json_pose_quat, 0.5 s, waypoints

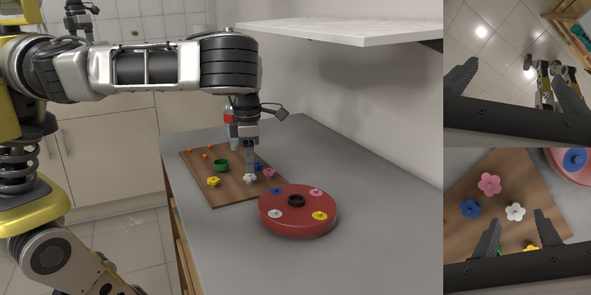R 401 -339 69, 1 -1 -100, -76 -65 0, 49. L 374 402 323, 0 0 -100, 0 -100 0, 110. Base. Camera -189 -830 450, 65 65 -40, 68 -73 -7
{"right": {"position": [0.401, -0.339, 0.069], "rotation": [0.004, 0.908, -0.419, 0.007], "gripper": 0.049}, "left": {"position": [0.374, 0.402, 0.323], "rotation": [0.000, 1.000, 0.000, 0.000], "gripper": 0.110}, "base": [0.000, 0.000, 0.000]}

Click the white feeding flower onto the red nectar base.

{"right": {"position": [0.404, -0.335, 0.026], "rotation": [0.000, 0.906, -0.423, 0.001]}}
